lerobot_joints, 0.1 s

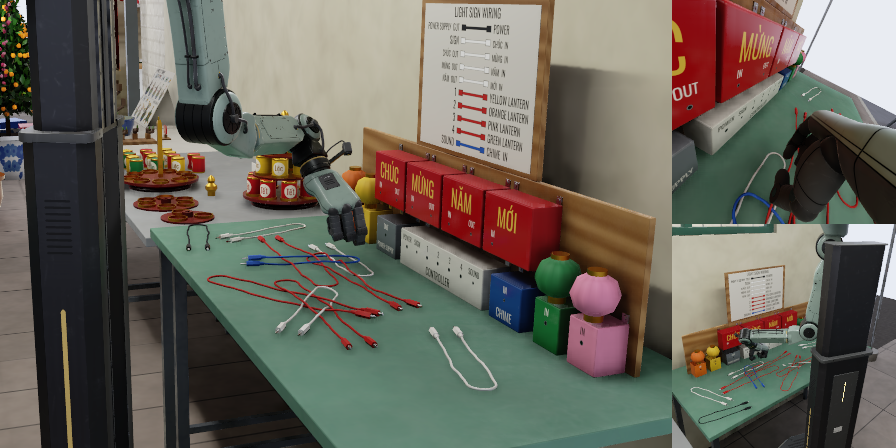R joints -62 3 82 -37 -100 132, 376 259 56, 21 7 -98, 39 -92 2, 9, tips 22 37 129, 24 76 131, 8 52 90, -13 48 79. Torso joints 834. Base. Camera 313 -1598 546, 1 97 -23, 100 -1 2
{"j1.pos": -62.3, "j2.pos": 2.7, "j3.pos": 81.8, "j4.pos": -36.6, "j5.pos": -100.1, "j6.pos": 131.7, "grip.pos": 7, "thumb_x.pos": 22.4, "thumb_y.pos": 36.6, "thumb_z.pos": 128.9, "index_x.pos": 23.8, "index_y.pos": 76.4, "index_z.pos": 130.9, "middle_x.pos": 7.9, "middle_y.pos": 52.2, "middle_z.pos": 89.9, "ring_x.pos": -13.5, "ring_y.pos": 48.2, "ring_z.pos": 79.4, "t1.pos": 834.0, "forward.pos": 0.0, "left.pos": 0.0, "turn_left.pos": 0.0}

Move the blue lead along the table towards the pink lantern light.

{"j1.pos": -65.5, "j2.pos": 6.2, "j3.pos": 74.9, "j4.pos": -34.9, "j5.pos": -99.4, "j6.pos": 138.7, "grip.pos": 7, "thumb_x.pos": 22.4, "thumb_y.pos": 36.4, "thumb_z.pos": 129.0, "index_x.pos": 23.8, "index_y.pos": 76.6, "index_z.pos": 131.0, "middle_x.pos": 7.9, "middle_y.pos": 52.3, "middle_z.pos": 90.4, "ring_x.pos": -13.5, "ring_y.pos": 48.1, "ring_z.pos": 79.4, "t1.pos": 834.0, "forward.pos": 0.0, "left.pos": 0.0, "turn_left.pos": 0.0}
